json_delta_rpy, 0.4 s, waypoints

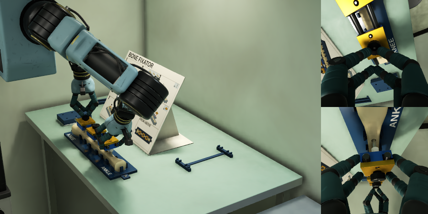R 302 -27 90, -6 59 -80, -100 0 7, 49, tips 18 -30 131, 19 35 131, -19 30 131, -19 -29 131. L 305 186 120, 4 5 -100, -92 40 -2, 8, tips 21 12 129, 19 -12 129, -19 -5 128, -19 5 128. Base. Camera -315 -1367 795, 48 79 -37, 85 -52 0

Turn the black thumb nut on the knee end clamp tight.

{"right": {"position": {"x": 1.4, "y": 0.4, "z": -0.5}, "rotation": {"roll": -0.1, "pitch": 0.0, "yaw": 0.1}, "grip": 0.31, "thumb": {"thumb_x": 0.0, "thumb_y": 1.1, "thumb_z": -0.1}, "index": {"index_x": -1.0, "index_y": -6.7, "index_z": -0.8}, "middle": {"middle_x": 0.0, "middle_y": -0.9, "middle_z": 0.0}, "ring": {"ring_x": 0.0, "ring_y": -0.4, "ring_z": 0.1}}, "left": {"position": {"x": 2.6, "y": 2.1, "z": -13.1}, "rotation": {"roll": 1.3, "pitch": 0.5, "yaw": -13.0}, "grip": 0.00, "thumb": {"thumb_x": -1.9, "thumb_y": -21.0, "thumb_z": -10.8}, "index": {"index_x": 0.0, "index_y": 34.2, "index_z": -20.9}, "middle": {"middle_x": 0.0, "middle_y": 25.9, "middle_z": -18.8}, "ring": {"ring_x": 0.0, "ring_y": -25.9, "ring_z": -18.0}}}
